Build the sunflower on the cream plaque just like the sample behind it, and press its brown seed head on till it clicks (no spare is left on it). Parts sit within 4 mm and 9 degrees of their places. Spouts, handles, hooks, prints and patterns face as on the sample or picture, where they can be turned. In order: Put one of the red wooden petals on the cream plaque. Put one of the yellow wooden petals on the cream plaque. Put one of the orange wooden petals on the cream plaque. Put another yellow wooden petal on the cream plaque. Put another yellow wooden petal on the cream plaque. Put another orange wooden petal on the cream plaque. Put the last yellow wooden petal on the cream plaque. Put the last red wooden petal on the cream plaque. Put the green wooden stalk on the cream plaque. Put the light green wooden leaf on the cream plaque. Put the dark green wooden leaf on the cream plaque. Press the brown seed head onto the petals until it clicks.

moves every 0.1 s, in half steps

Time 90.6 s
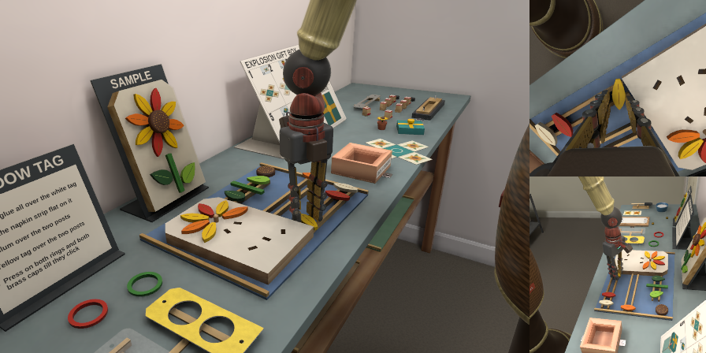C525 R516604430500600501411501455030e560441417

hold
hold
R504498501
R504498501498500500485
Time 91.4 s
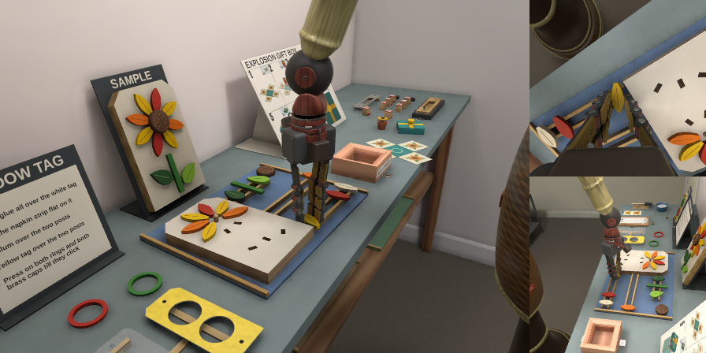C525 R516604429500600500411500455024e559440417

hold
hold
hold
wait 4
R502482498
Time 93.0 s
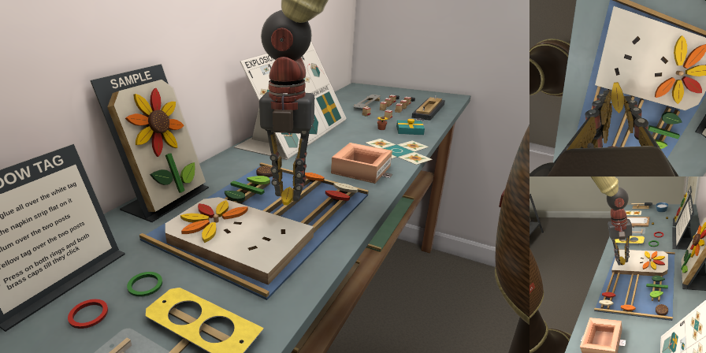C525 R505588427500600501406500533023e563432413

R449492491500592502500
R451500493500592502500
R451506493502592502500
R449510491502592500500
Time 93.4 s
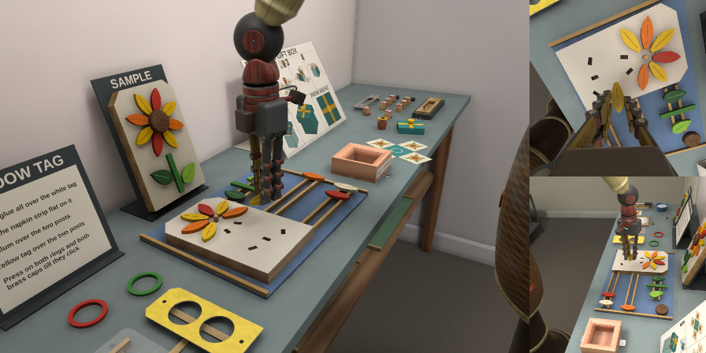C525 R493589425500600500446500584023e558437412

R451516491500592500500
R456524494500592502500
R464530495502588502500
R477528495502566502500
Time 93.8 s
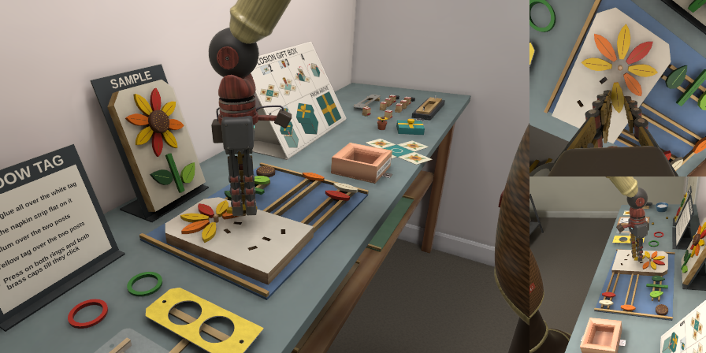C525 R485595424501600500501500600023e552445411

R488522496500540502500
R498510500500518502500
hold
hold
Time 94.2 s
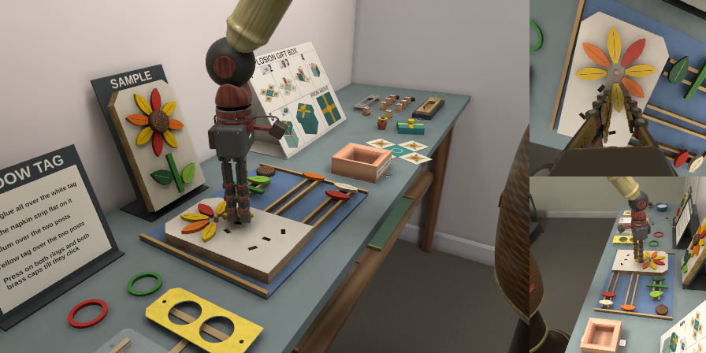C525 R483598424500600500520500598023e550448411

hold
R502498498500504500500
R500500498500508500500
R500502500500508500500
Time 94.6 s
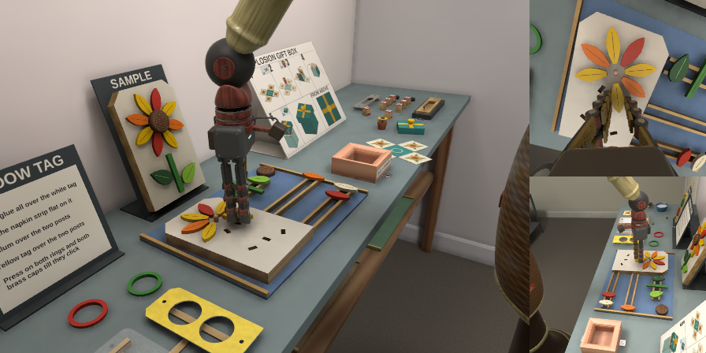C525 R483599423500600500523500597023e550449411

R502502500
R502504500
R502508500
hold
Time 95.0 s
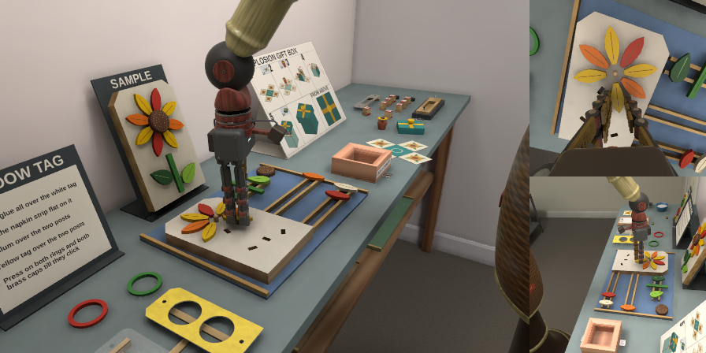C525 R483600424500600500524500597023e549450411

hold
hold
R504502501500500500510
R504498501500500500505
hold
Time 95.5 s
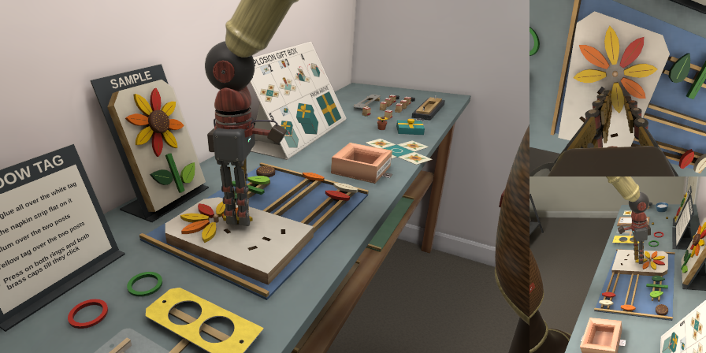C525 R483600424500600500524500597023e549450411

hold
hold
hold
hold
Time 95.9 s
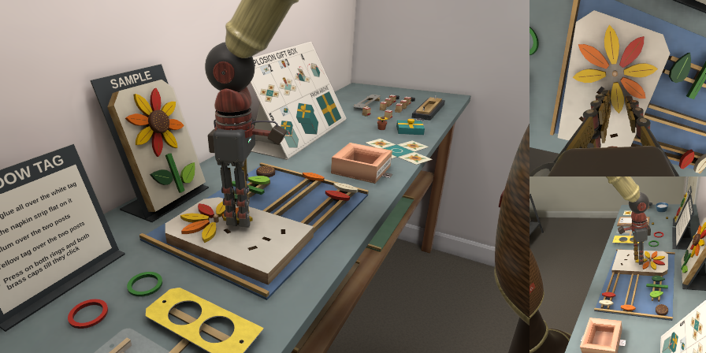C525 R483600424500600500524500597028e549450411

R502492500
R502480498
R502472498500498502485
R496476501
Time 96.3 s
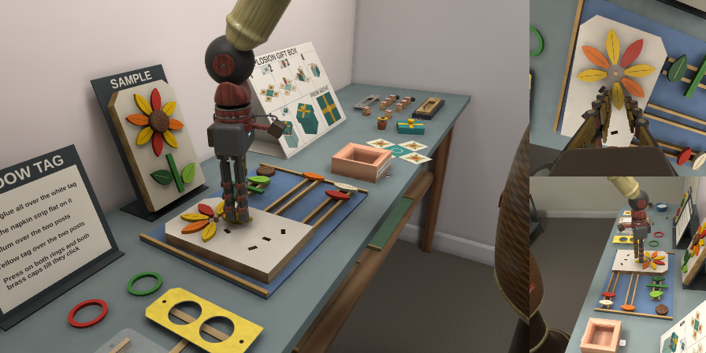C525 R482597423500600500523500597022e550448411

R489488504500500500500
hold
hold
R502506500
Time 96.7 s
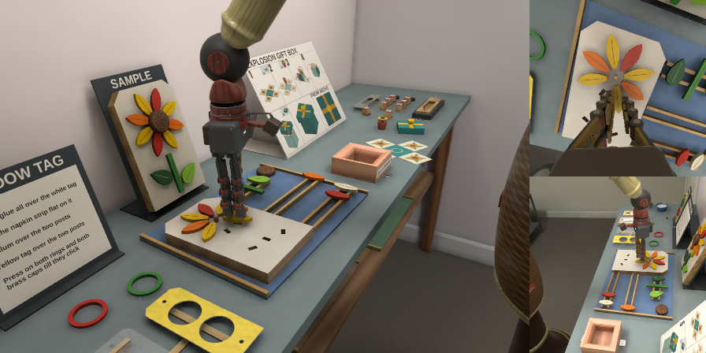C525 R481597424500600500524500597013e550448411

R504514501
R504516499
R502514500
R502518500
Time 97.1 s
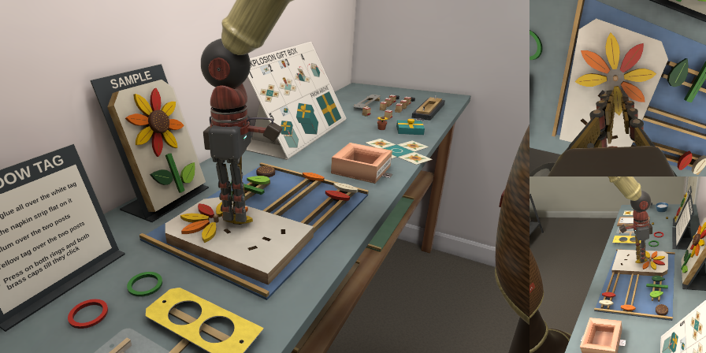C525 R481599424500600500524500597013e549450411

R504526501
R504524501
hold
hold
R504498499
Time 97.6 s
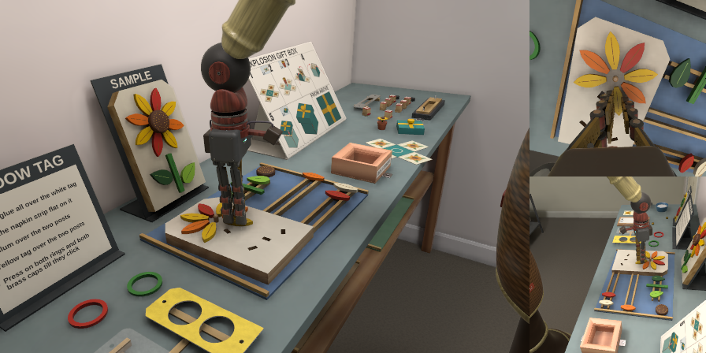C525 R481600424500600500524500597013e548452411

R506480501500502500519
R523464509500506500500
R547454523500510500500
R581462540500516500500
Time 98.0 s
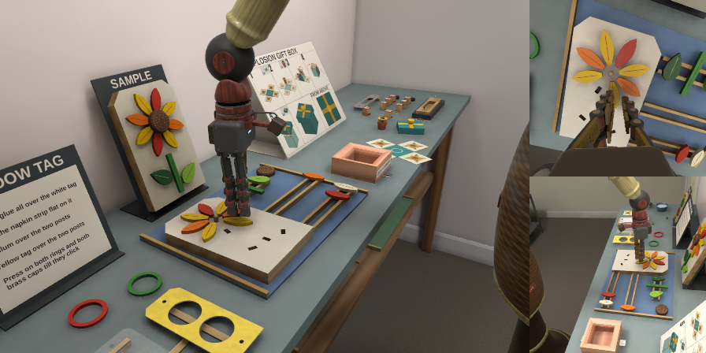C525 R485596426500600500527500596017e552446412

R601472553500520500500
R613484559500520500500
R612492561500520500500
R612500561500520498500
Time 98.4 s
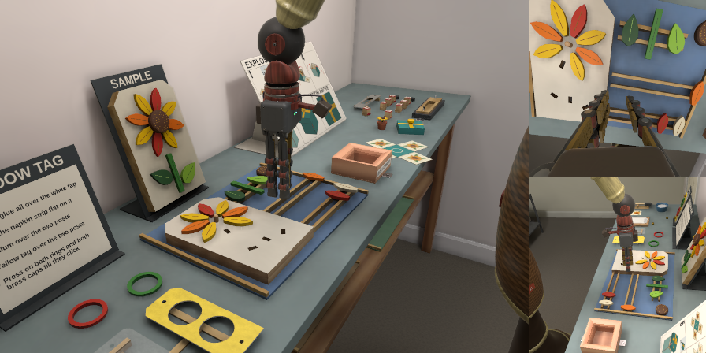C525 R504592437499600500539500592032e563435420

R613504559500520498500
R611512559500520498500
R607520556502520498500
R577524540502516498500
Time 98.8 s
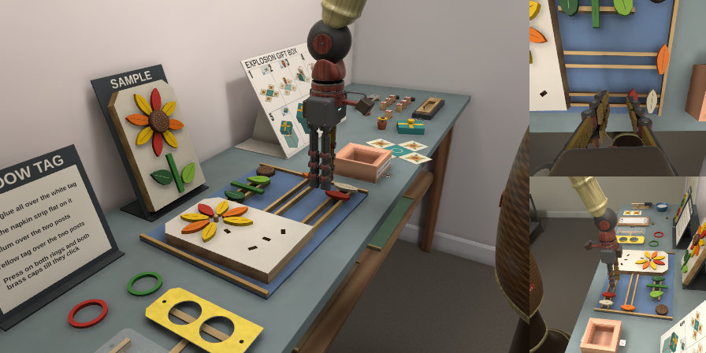C525 R527594449500600500553501585032e572432430

R545524521500510500500
R517516509
hold
R502496500502500498500
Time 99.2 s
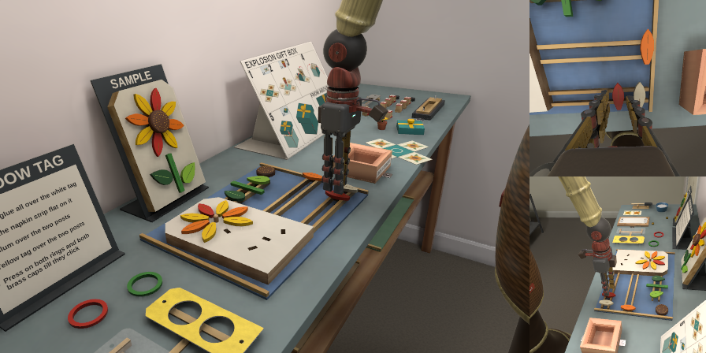C525 R535599454500600500558501582032e573434433

hold
hold
R502506502
R501514504
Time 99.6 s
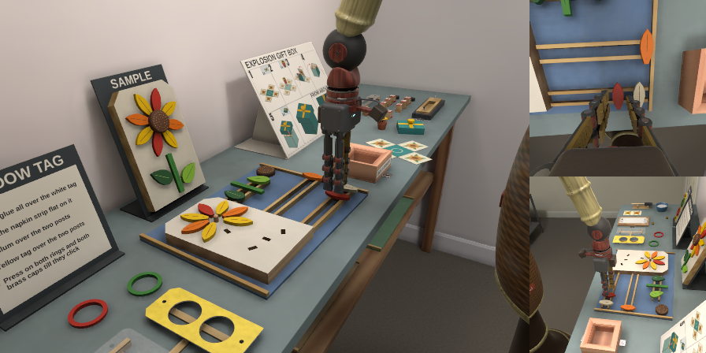C525 R535599454500600500558499582032e572434433

R501520504
R500518502500500502483
R502514500
R504508499
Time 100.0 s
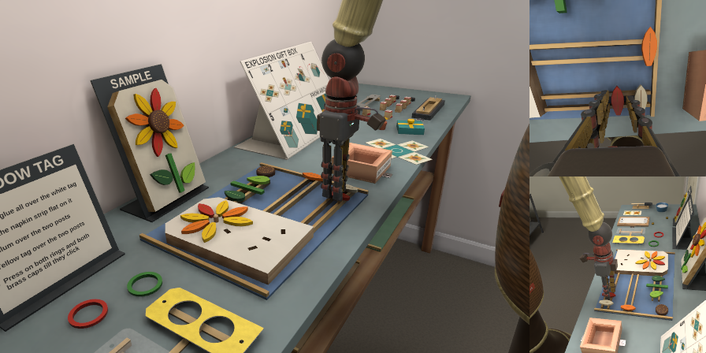C525 R535604454500600500558500582032e570438435

hold
hold
hold
hold
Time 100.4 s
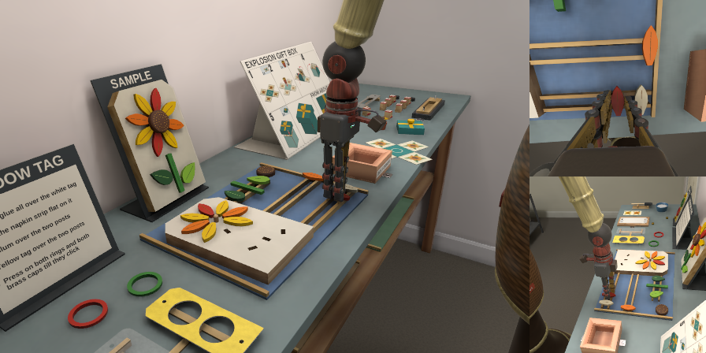C525 R535604454500600500558500582024e570438435

hold
hold
R502482500
R502468500500496500500
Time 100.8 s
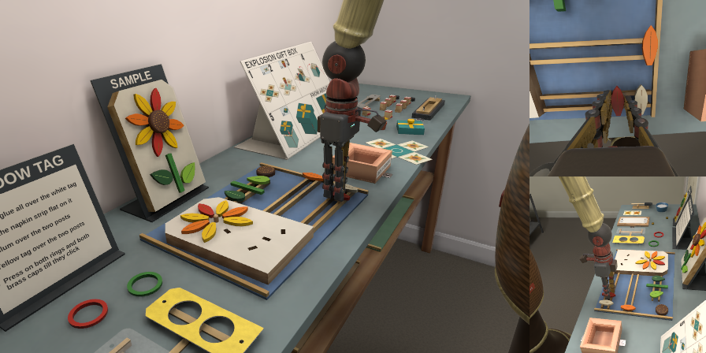C525 R535604454500600500558500582023e570438434

R496454497500486500500
R487452490500470500500
R468450481500444500500
R456456469498424500500
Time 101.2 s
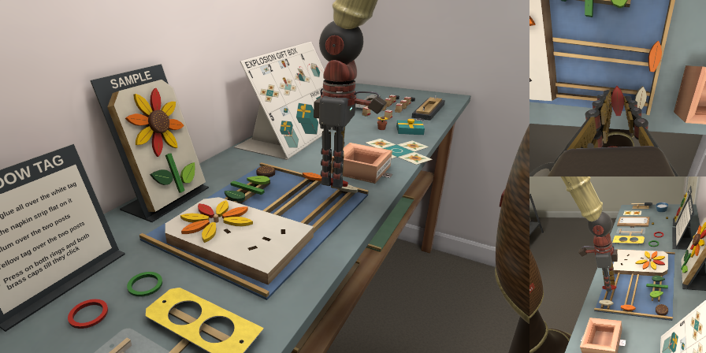C525 R532594452500600501538500593023e573431430

R443464461498414500500
R437474459500412500500
R434482456500412500500
R432488456498414502500
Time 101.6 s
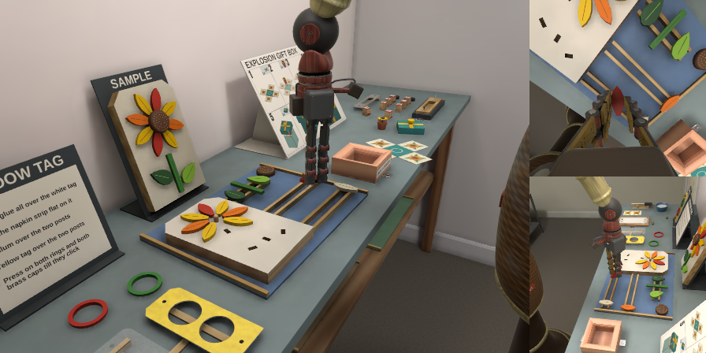C525 R518589443501600501475499597023e569430423

R432492456498414502500
R432496454498414502500
R430498453500414502500
R430500453500414502500
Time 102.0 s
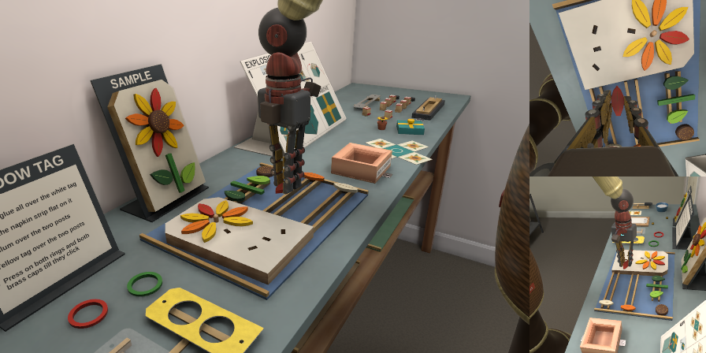C525 R503588434500600500423500564023e563434416

R432504454500414500500
R434508456498412500500
R434512456498412502500
R438516457498412502500
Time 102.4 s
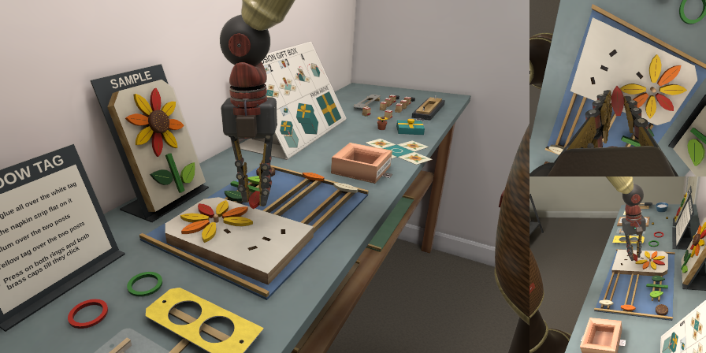C525 R488591424501600500400501505023e555441411

R443522461498412502500
R450524466498416502500
R469524477500438502500
R486518488500462502500
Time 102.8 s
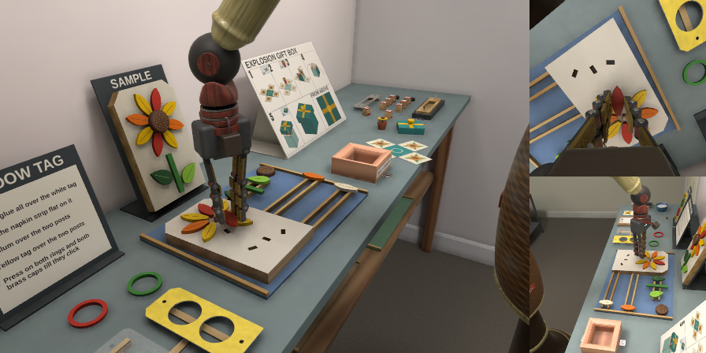C525 R477596417501600501413501451023e548450407

R498508498500482502500
hold
R502496500
hold
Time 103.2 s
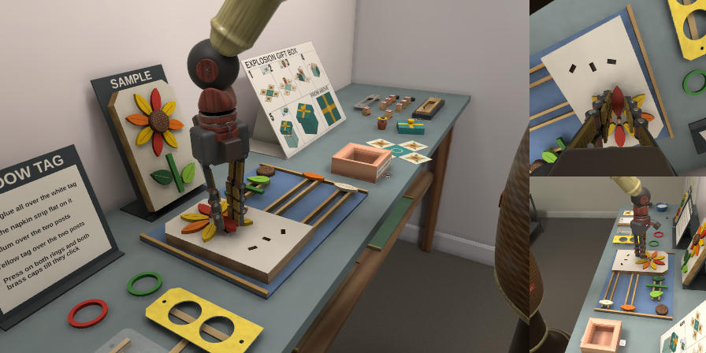C525 R477598416500600500417501444023e548451406

hold
hold
R504500503
R504504503
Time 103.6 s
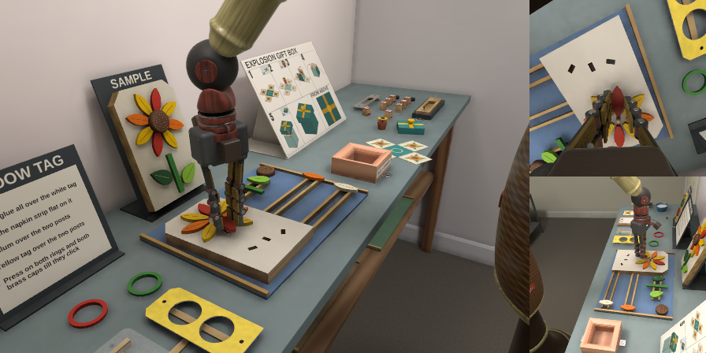C525 R477598416500600501417501444023e548451406

R502510500
R502510500
R504506501
R504504501
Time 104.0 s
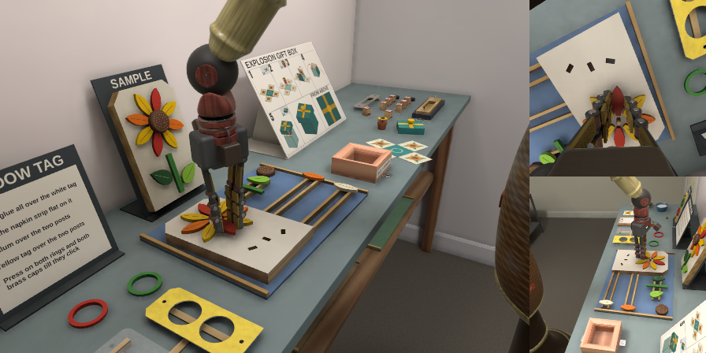C525 R476600416500600501417500444023e547453407

hold
hold
R504502501500500500510
R504498501500500502505
Re485502504
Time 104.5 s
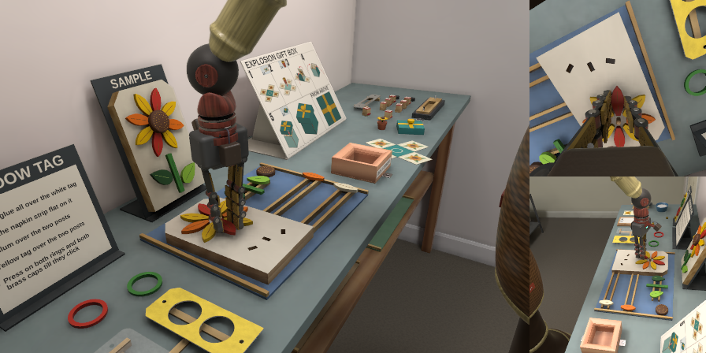C525 R476600416500600500417500444024e547453407

hold
hold
R504494499
R504482499
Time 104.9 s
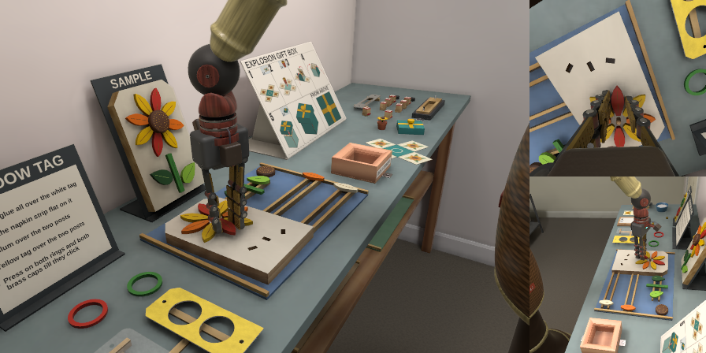C525 R476600417500600500417500444028e547452407

R504472501500500500485
R502474502
R502486502
hold
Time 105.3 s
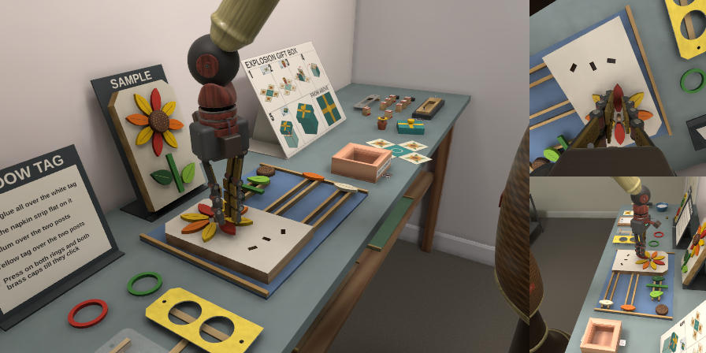C525 R477596417500600500417500444013e548449407

hold
R502506500
R502516500
R504518501
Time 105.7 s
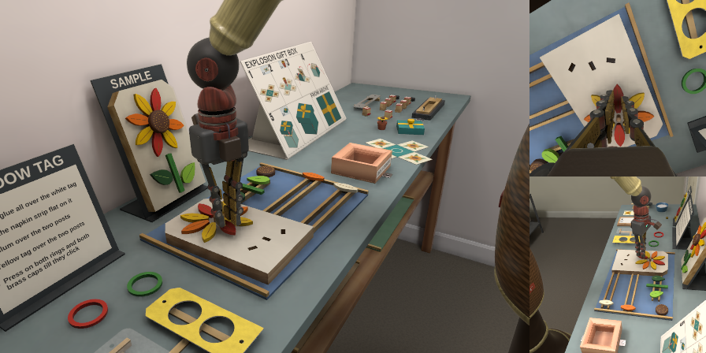C525 R476598417500600500417500444013e547451407

R502512500
R504518499
R504526499
R504526499
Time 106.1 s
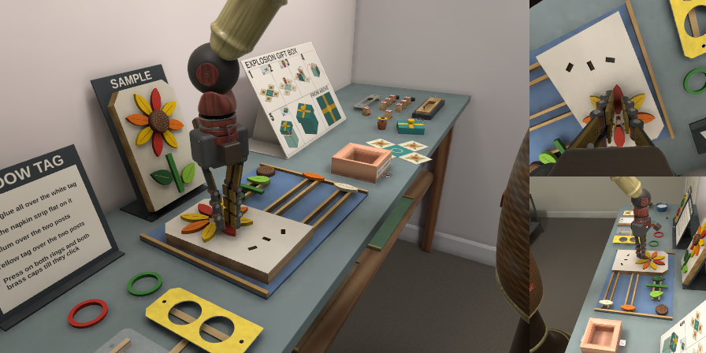C525 R476600417499600500417500444014e546453407

hold
hold
hold
R506498501
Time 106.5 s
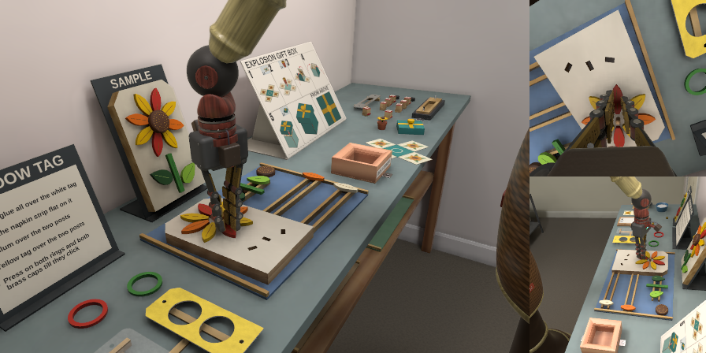C525 R476600417500600501417500444014e546454407

R506482501500504500507
R507470507500520500500
R508464517500540502500
R513468534500566502500
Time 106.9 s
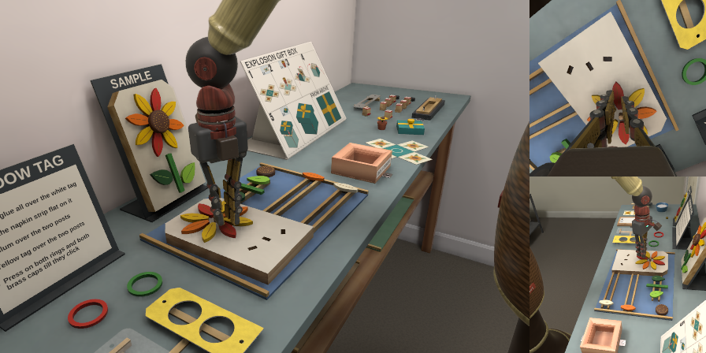C525 R476597418500600500410500456014e548450408

R513474548500588500500
R512480558500596500500
R511486562500598500500
R513488565500598500500
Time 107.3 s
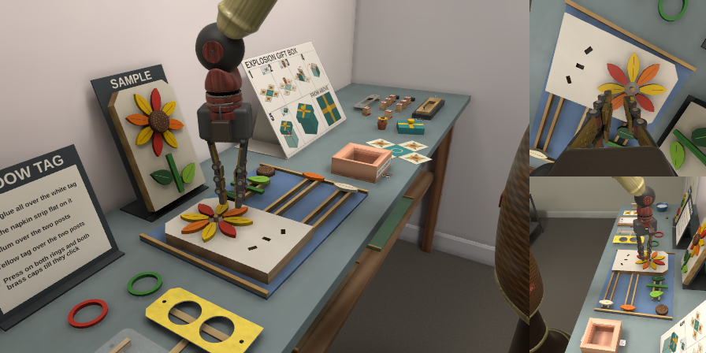C525 R478593430500600500402500521021e550447414

R513490567502598500500
R514494569502596500500
R515498567502596500500
R515500567500598500500
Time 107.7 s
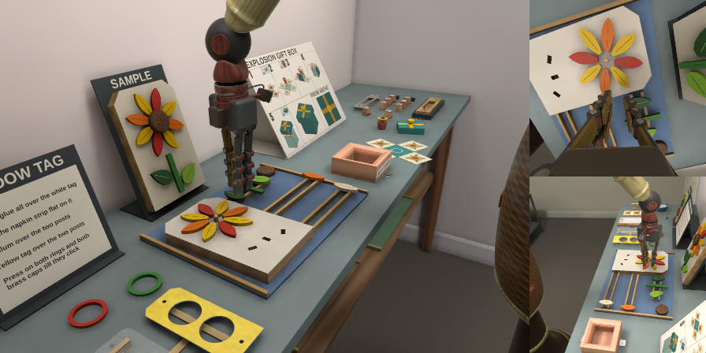C525 R481592444500600500440500580021e552448422

R515502567500598500500
R515506567502598500500
R513510563502598498500
R512514556502598500500
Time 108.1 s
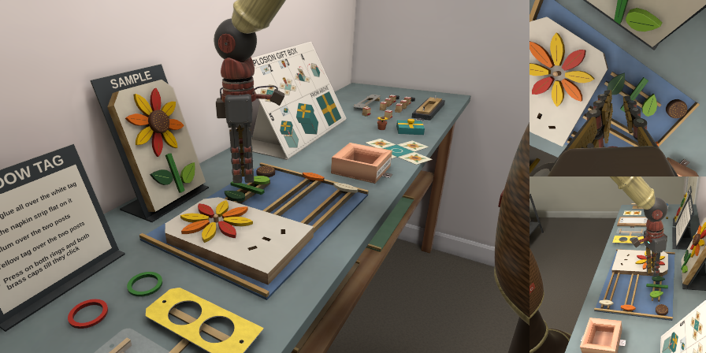C525 R483594458500600500507500600021e553451430

R511516550502592500500
R509518534500570500500
R508516517500542500500
R503508507502520500500
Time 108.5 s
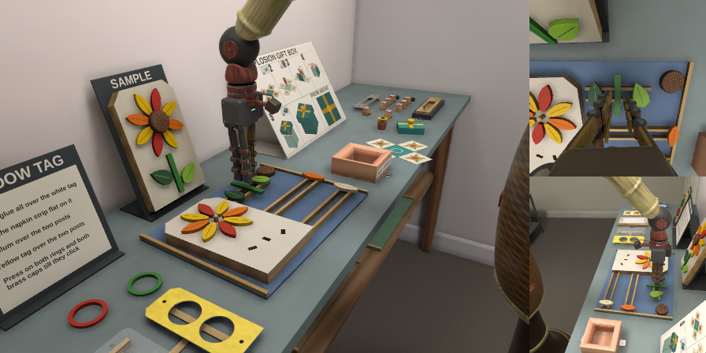C525 R484598466500600500555500583021e553455435

hold
hold
Re491504505
hold
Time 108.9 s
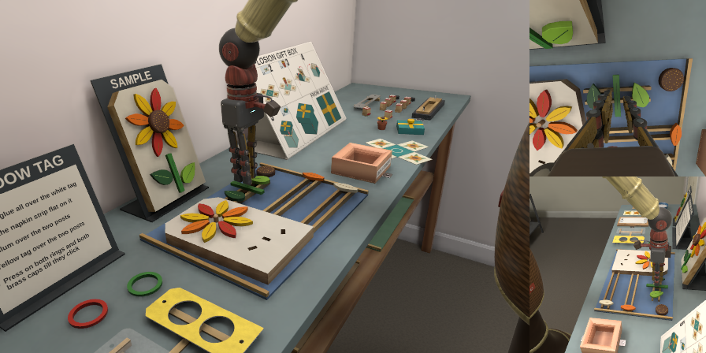C525 R484599466500600500558499582021e553455435

hold
R502504500
R500512500
R500520500
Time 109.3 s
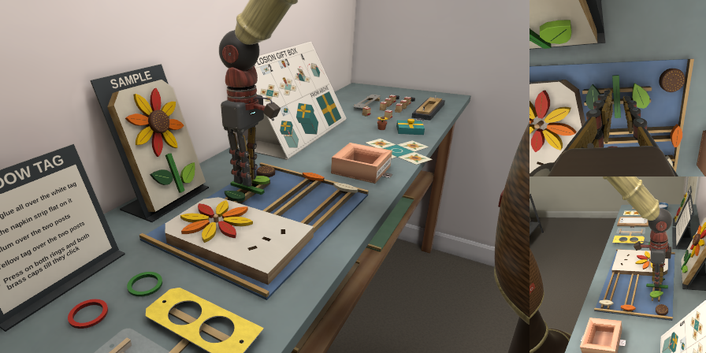C525 R484600466500600500558499582021e552456435

R502520500500500502486
R502514500
R504506501
R504500501500500500500
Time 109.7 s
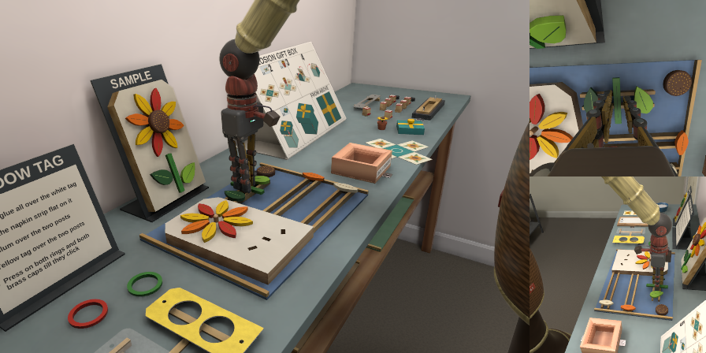C525 R484604467500600500558500582021e551459436

hold
hold
hold
hold
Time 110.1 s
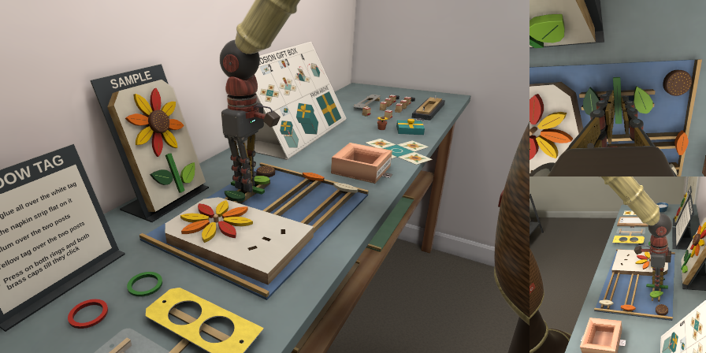C525 R484604467500600500558500582013e551459436

hold
R502482498
R503466496
R504446488
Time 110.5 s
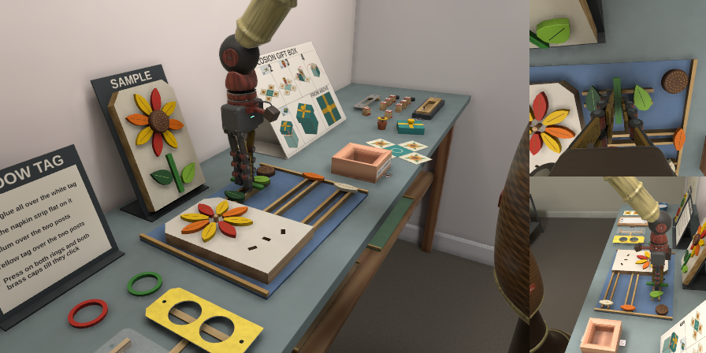C525 R484600466500600500558500582012e552457435

R508438475
R515438440
R522446404500498500500
R524464380
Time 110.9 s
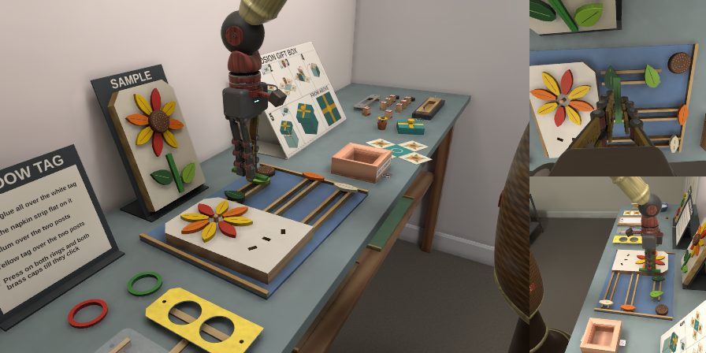C525 R487589451499600501557500582012e556445427

R526482376498498498500
R526500376
R526510378498498500500
R526524380498498500500
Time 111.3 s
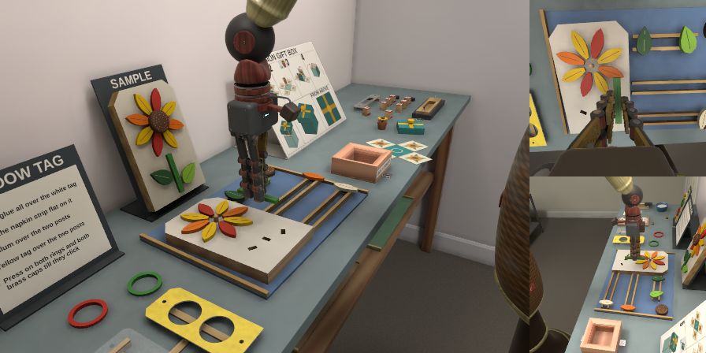C525 R491589428500600501556499583012e557439413

R524534388498498500500
R520536420
R512532457
R506518487
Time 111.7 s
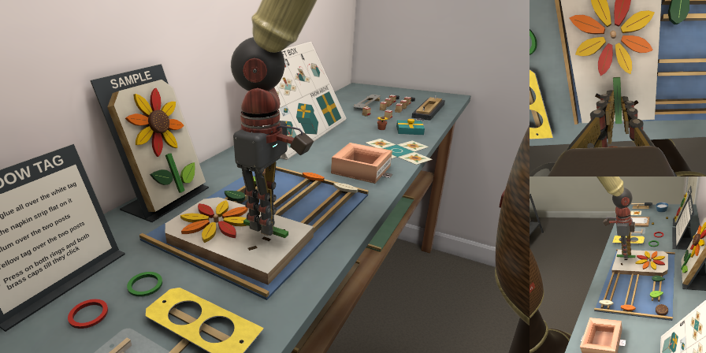C525 R495598410500600500556499583012e554441404

hold
hold
hold
R503498496500498500500
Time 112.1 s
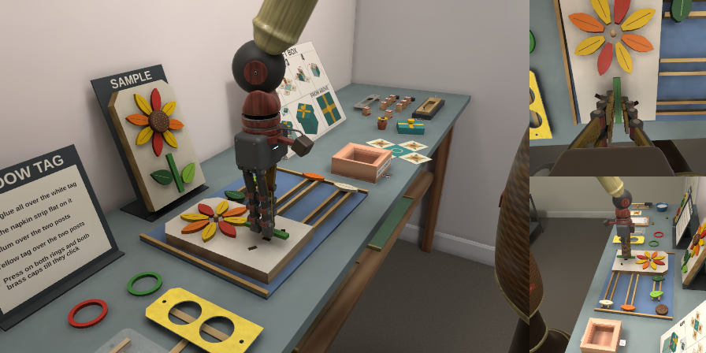C525 R495598410500600500556500583012e554442404

R503500496
R502502498
R502502500
R502506500
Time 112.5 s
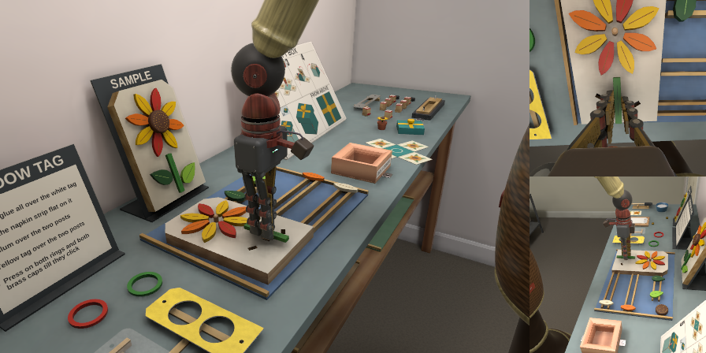C525 R495599410500600500555500584012e553443403

R502508500
hold
R502500500
hold
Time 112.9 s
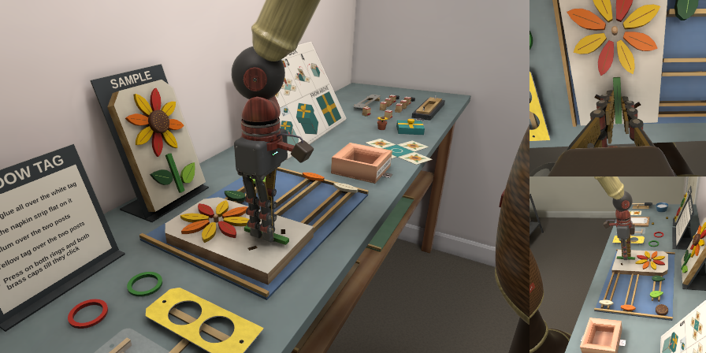C525 R495600410501600500555500584012e553444403

hold
R502498500500500502510
R502496500500500502506
hold
hold
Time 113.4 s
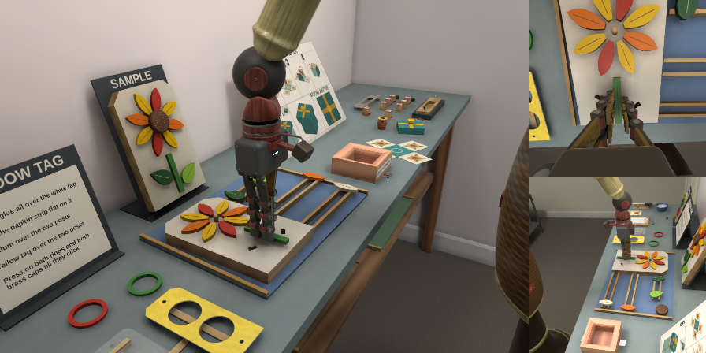C525 R495600410500600500555500584012e553444404

hold
R504494501
R504482501
R504472501500500500489
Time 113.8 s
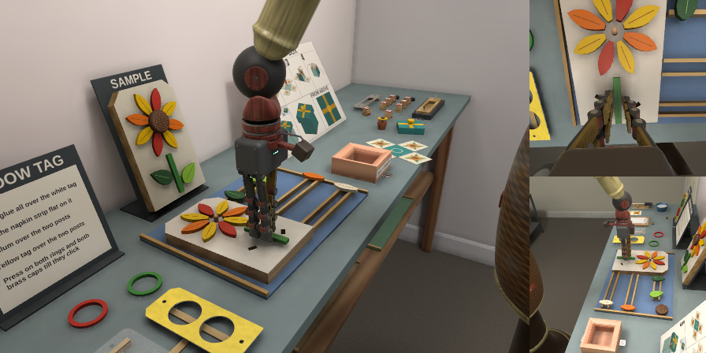C525 R495600410500600500555500584019e553443403

R502476498
R502488498
hold
hold
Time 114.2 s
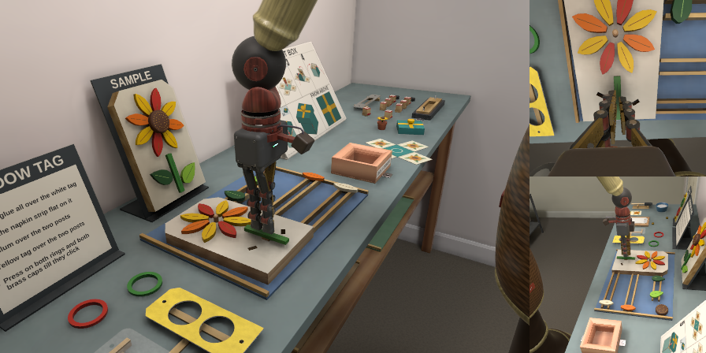C525 R495597410500600500555500584005e554441403

R504504501
R504510501
R504514501
R502512500
